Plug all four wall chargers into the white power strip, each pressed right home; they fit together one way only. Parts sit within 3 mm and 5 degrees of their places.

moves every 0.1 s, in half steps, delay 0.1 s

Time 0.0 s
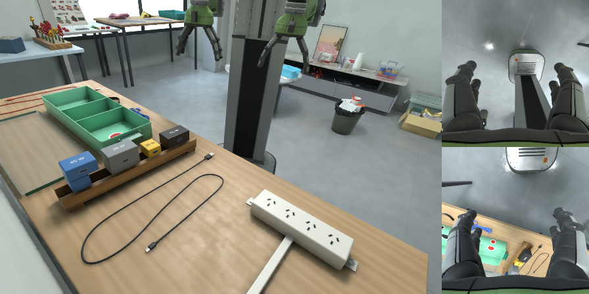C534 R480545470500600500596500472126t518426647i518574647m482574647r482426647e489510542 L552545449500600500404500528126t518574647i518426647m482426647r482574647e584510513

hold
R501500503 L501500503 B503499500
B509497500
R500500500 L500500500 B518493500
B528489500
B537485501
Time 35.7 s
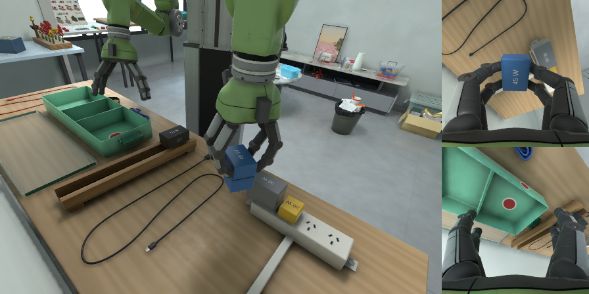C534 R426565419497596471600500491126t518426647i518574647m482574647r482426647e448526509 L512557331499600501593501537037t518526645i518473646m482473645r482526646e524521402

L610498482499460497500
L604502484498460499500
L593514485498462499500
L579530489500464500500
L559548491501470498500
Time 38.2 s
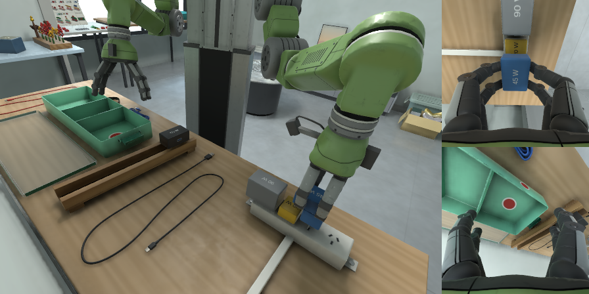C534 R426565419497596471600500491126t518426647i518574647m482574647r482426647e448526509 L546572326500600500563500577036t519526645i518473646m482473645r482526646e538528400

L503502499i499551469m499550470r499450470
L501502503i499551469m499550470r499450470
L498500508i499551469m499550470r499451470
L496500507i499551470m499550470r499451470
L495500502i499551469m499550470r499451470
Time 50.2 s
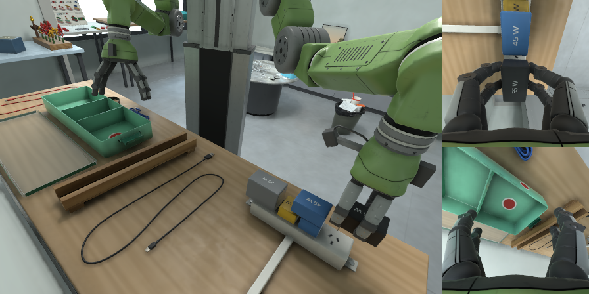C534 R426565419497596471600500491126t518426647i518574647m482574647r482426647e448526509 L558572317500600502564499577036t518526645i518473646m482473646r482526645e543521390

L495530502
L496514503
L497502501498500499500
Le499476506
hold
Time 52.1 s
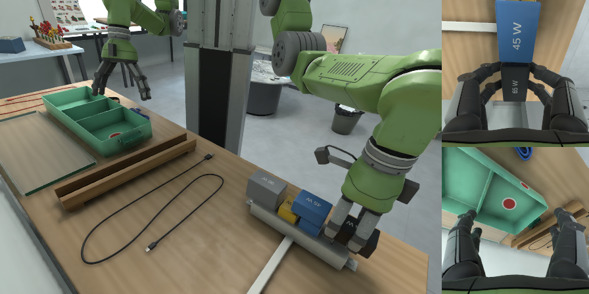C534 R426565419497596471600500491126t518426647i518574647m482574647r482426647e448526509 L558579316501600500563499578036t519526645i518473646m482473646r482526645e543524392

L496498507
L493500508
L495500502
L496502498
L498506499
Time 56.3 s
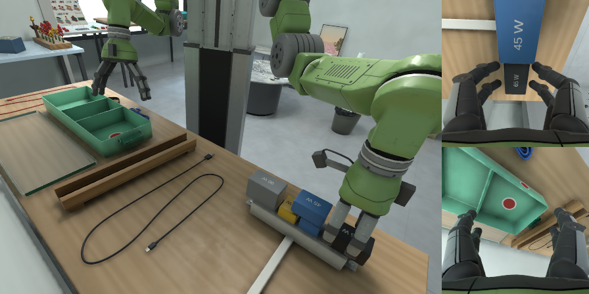C534 R426565419497596471600500491126t518426647i518574647m482574647r482426647e448526509 L558578316502600498563500578054t519536646i518466646m482466646r482535646e542524393

L499408502
L499432502
L499458502m500499501
L499480502
hold
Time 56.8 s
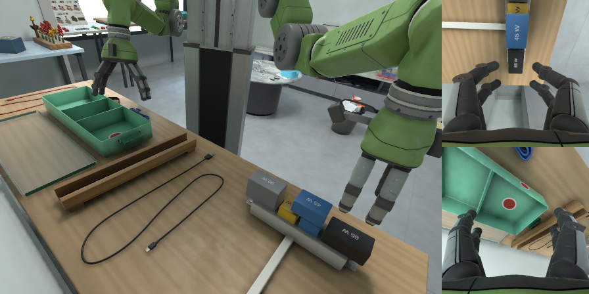C534 R426565419497596471600500491126t518426647i518574647m482574647r482426647e448526509 L558559316502600497563501578055t518536646i518465647m482465646r482536646e543519390

hold
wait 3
L500500504
hold
L501498503
hold
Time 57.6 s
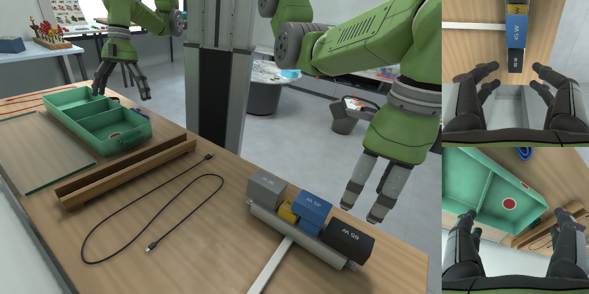C534 R426565419497596471600500491126t518426647i518574647m482574647r482426647e448526509 L558558316502600498563500578055t518536646i518465647m482464647r482536646e543519390

hold
hold
hold
hold
hold
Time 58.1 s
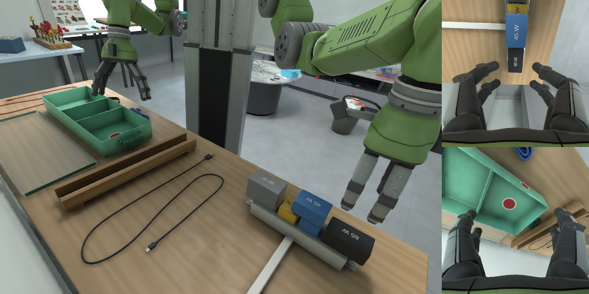C534 R426565419497596471600500491126t518426647i518574647m482574647r482426647e448526509 L558558316502600498563500578055t518536646i518465647m482464647r482536646e543519390

hold
hold
hold
hold
hold
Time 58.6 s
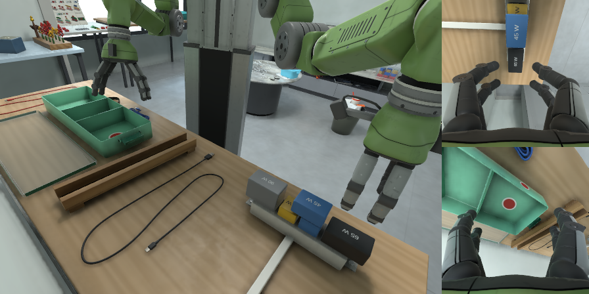C534 R426565419497596471600500491126t518426647i518574647m482574647r482426647e448526509 L558558316502600498563500578055t518536646i518465647m482464647r482536646e543519390

done
